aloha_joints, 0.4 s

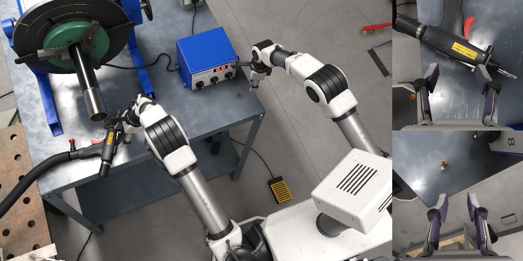R joints 122 -16 69 12 -52 -58, 662 -104 66, 1 2 -100, 90 -43 0, 34. L joints 125 12 85 -56 -46 -62, 630 452 64, 5 51 -86, 100 -8 1, 64. Torso joints 705. Camera 15 404 1386, 37 -15 -92, -35 -94 1
[2.183, 0.210, 1.476, -0.982, -0.798, -1.080, 0.67, 2.134, -0.274, 1.212, 0.207, -0.899, -1.020, 0.35, 0.705]

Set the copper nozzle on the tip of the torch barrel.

[2.117, 0.338, 1.418, -1.367, -0.891, -0.926, 0.67, 2.111, -0.334, 1.165, 0.250, -0.918, -1.280, 0.35, 0.705]
